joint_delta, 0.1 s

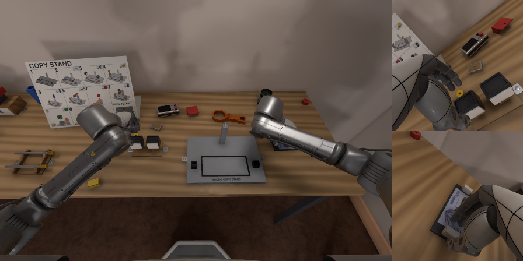R joints 37 47 -56 103 33 -114 140, 584 -358 39, 0 0 -100, 4 -100 0, 28, tips 15 29 134, 25 73 135, 6 73 135, -11 44 71. L joints 15 39 -31 128 16 -89 49, 549 247 112, -1 0 -100, -100 -1 1, 56, tips 13 -15 134, 25 -87 135, 6 -87 135, -11 -43 72. Torso joints 782. Base. Head 0 52. Camera 131 0 674, 62 0 -79, 0 -100 0

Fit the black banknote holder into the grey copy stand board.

R495493494487491512501493t501504500i500496500m500495500r500500500 L500500500500500500500501t500500500i500500500m500500500r500500500 B500500500
